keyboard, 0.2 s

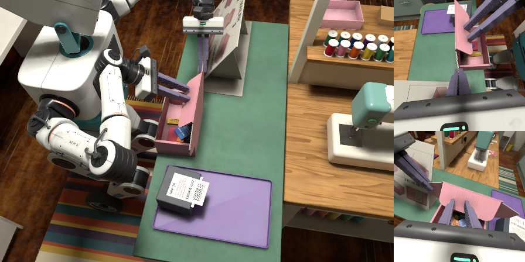R -58 826 607, 77 64 6, 8 0 -100, 30. L 0 847 730, -2 85 -53, -100 1 5, 2. Base. Camera 1016, -2 87 49, 100 2 0

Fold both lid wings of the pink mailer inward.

R> a1 r8 s1 x1 L> x2
